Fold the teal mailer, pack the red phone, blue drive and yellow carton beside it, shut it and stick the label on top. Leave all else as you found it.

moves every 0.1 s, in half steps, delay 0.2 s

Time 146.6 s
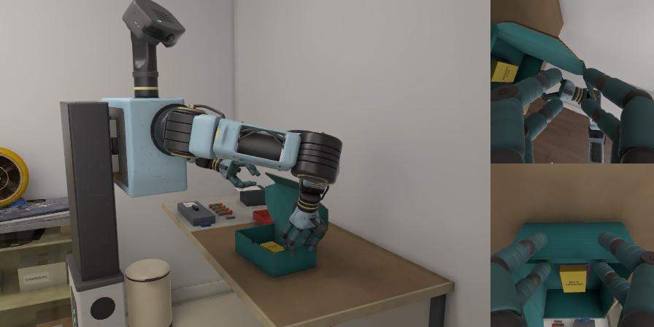C509 R538611536487596523413500450049t519467631i519533631m481533631r481468631e536531452 L505573606582526449535407509020t519518632i519482631m481482631r481518631e387536630

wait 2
R506486487t500494500i500506500m500511500r500485500 L511500523506488515500t500505499i500494500m500494500r500506500
R515458475498498493500t500493500i500507500m500514500r500482500 L524502548509474530500t500517499i500482500m500483500r500518500
R540430469503498478500 L535500576514462545500t500521500i500479500m500479500r500521500
R560412466510496463500t500497500m500502500r500499500 L541498590516452552500i500483500
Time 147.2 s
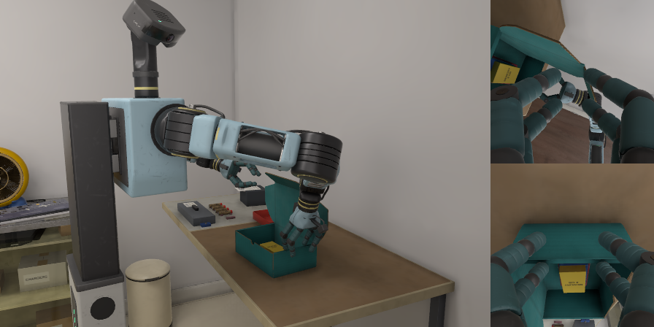C509 R539610535487596523413500450054t519465631i519535631m481537631r481461631e536531452 L506574608582530451538408509024t519520631i519480631m481480631r481520631e388536630

R582408465515494450500m500497500r500506500 L546498600518446559500
R596408467516492442500m500495500r500508500 L552504602520440564500
R608412474517492438500r500506500e481466445 L560522573522436565500
R614420482517494438500r500504499 L566540531521438562500
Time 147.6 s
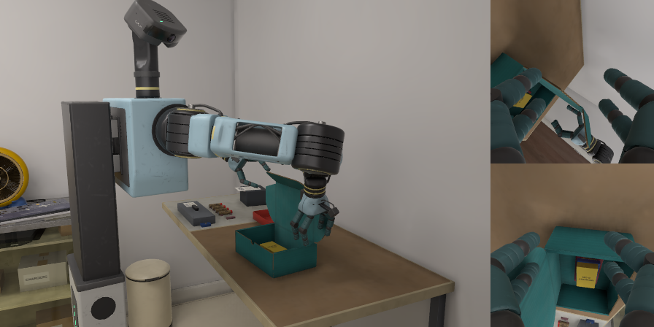C509 R550597529506596528417520449063t519461631i519539631m481543631r481456631e534525442 L513575622578557474561422513062t519539631i519461631m481462631r481539631e393531633

R612444507514496454500 L561546493520446553500m500499500
R603474533507498473500r500500499 L550544471516458541500
R575494553r500499500 L531530471512472527500
R539504558 L515518482
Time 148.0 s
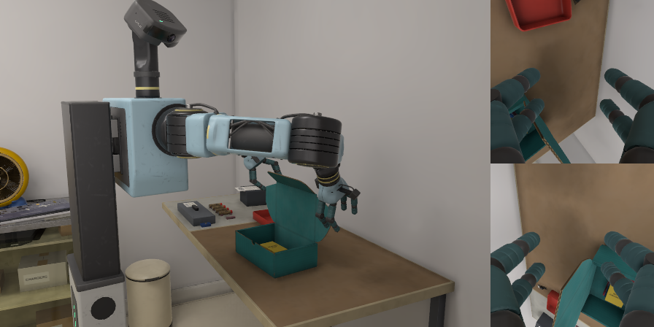C509 R569584528534587536429549449063t519460631i519540631m481540631r481461631e531520435 L523582628558581504577443528063t519540631i519460631m481461631r481539631e412537634

R510502546
hold
hold
hold
